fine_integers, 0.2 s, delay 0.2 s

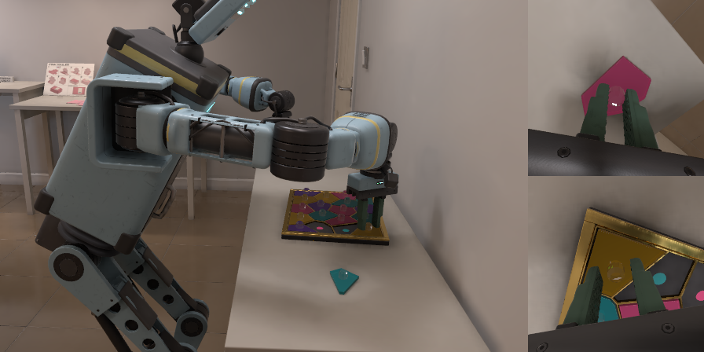R 555 -133 34, -1 1 -100, -88 -47 1, 31. L 348 449 22, 0 0 -100, -50 87 0, 16. Base. Camera 334 -1221 472, -2 96 -29, 100 3 2
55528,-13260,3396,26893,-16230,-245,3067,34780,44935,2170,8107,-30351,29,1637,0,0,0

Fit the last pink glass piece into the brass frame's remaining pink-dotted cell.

55451,-13450,4543,26896,-16228,-248,3067,34900,44057,4468,7972,-30378,17,0,15,2,-1
